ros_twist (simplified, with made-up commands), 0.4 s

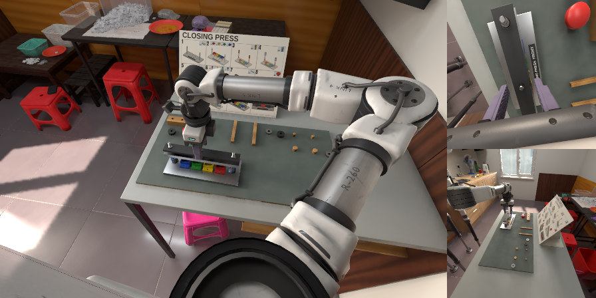R 605 202 918, 0 0 -100, 99 10 0, 46. Base. Camera 243 22 1415, 60 18 -78, 29 -96 0

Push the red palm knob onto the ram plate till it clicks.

twist: {linear: {x: 0.051, y: 0.042, z: 0.070}, angular: {x: 0.00, y: -0.01, z: -0.36}}
gripper: {position: 0.059}
cmd_vel: {linear: {x: 0.000, y: 0.000}, angular: {z: 0.000}}
